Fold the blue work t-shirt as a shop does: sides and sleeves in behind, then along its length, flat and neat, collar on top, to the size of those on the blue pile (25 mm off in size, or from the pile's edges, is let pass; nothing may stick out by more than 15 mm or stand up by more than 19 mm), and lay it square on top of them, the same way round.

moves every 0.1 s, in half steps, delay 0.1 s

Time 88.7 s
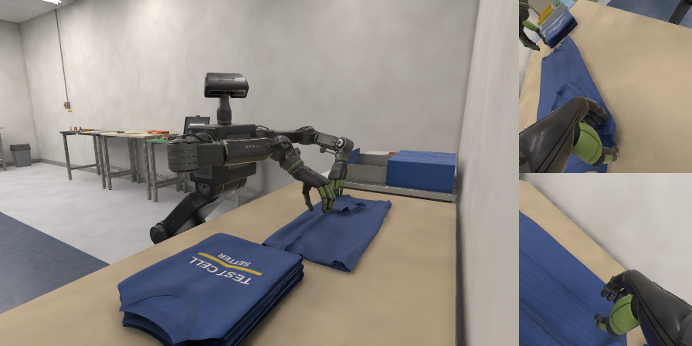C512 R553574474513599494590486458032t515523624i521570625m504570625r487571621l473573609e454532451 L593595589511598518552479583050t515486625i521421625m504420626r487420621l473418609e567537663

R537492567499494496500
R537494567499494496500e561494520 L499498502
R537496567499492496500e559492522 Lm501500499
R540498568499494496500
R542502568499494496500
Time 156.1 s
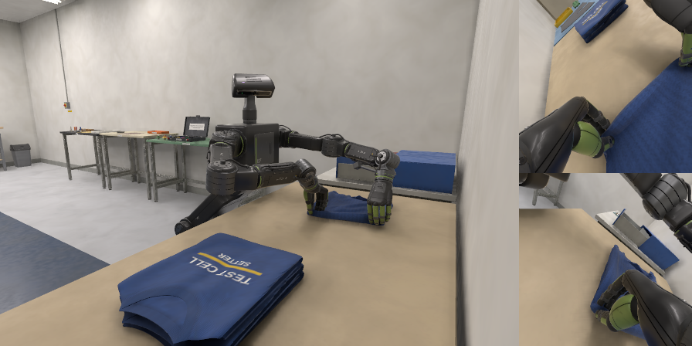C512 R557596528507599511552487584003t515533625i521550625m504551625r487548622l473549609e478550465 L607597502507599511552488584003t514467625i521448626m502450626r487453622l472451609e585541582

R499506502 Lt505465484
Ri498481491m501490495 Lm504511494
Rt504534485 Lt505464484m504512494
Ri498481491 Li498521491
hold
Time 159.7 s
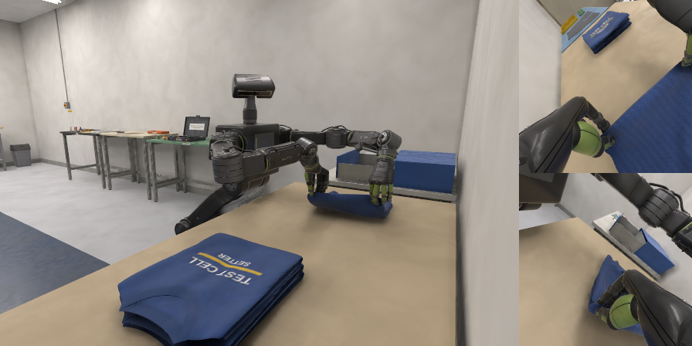C512 R558578532505600508553491585001t515535625i521550625m504551626r487548622l473549609e484541465 L608578506505600508553491585002t515467625i520450626m509449626r487453622l472451609e591532589

R505472519499500502500 L502472518498500500500
R503474520 L502474518498500500500
R502478518498500500500 L502478518
R503482512 L501482514498500500500
R502488510498500500500 L500488510
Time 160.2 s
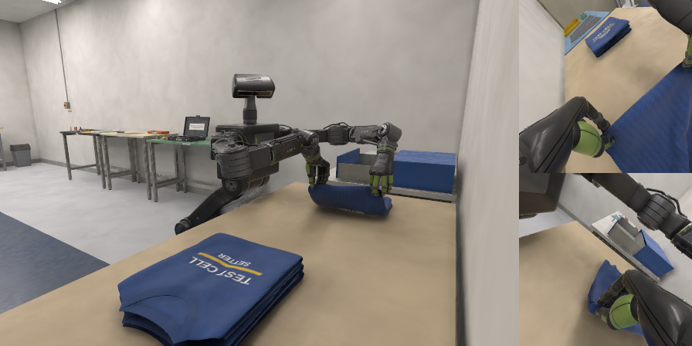C512 R559572536504600507553492585001t515535625i521550625m504551626r487548622l473549609e488538465 L609572510504600506553492585002t515467625i520450626m509449626r487453622l472451609e594530593

L500492506
R499496504 L499496502500500502500
hold
L499498502
hold
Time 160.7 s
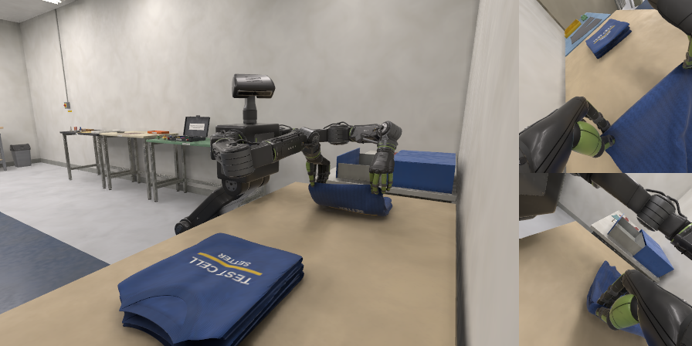C512 R559571537504600506553493585001t515535625i521550625m504551626r487548622l473549609e489537466 L609571510503600506553493585002t515467625i520450626m509449626r487453622l472451609e594529594

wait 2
R499496502 L499494502
R499486502e500484500 L499486502e498488500
R499472502e500470500 L499472502e500474500
R500460502e500462500 L499460504e500462500
R500452502e500454500 L499452504e500454498
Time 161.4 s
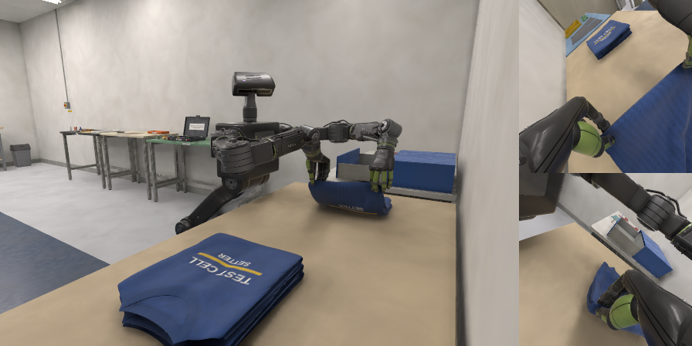C512 R559568537504600506553493585001t515535625i521550625m504551626r487548622l473549609e489534466 L609568510504600506553493585002t515467625i520450626m509449626r487453622l472451609e594526594

R499444502e502450500 L499444502e497450497
R499440502e502450500 L499438502e497448495
R499448502e502454500 L499446502e497452497
R499454502e502456500 L499452502e497456497
R499456502e500456500 L499456502e499458496
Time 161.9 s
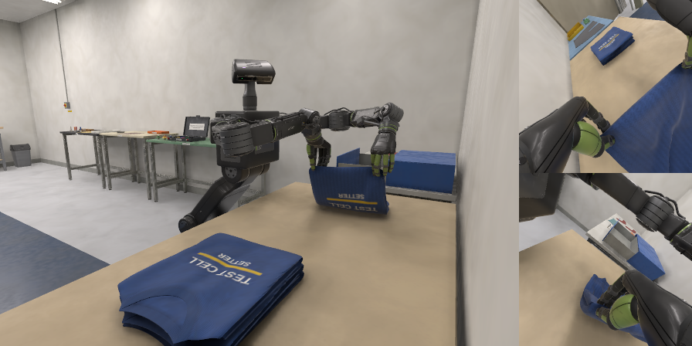C512 R559552537504600506553493585001t515535625i521550625m504551626r487548622l473549609e489518466 L609553510503600506553493585002t515467625i520450626m509449626r487453622l472451609e594510594

R499454502e500456500 L499454504e500458498
R499452502e502454500 L499452504e500454498
R499454504e502456500 L499452504e497456497
R499460504e502462500 L499458502e497462497
R499458502e502462500 L499460502e499462496
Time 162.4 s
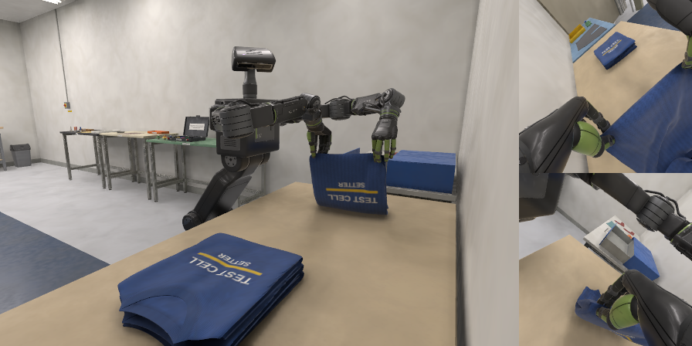C512 R559540537504600506553493585001t515535625i521550625m504551626r487548622l473549609e489506466 L609540510504600506553493585002t515467625i520450626m509449626r487453622l472451609e594498594

R499460502e500460500 L499462502e500462498
R499474502e500468500 L499472504e500470498
R499486504 L499484504
hold
hold
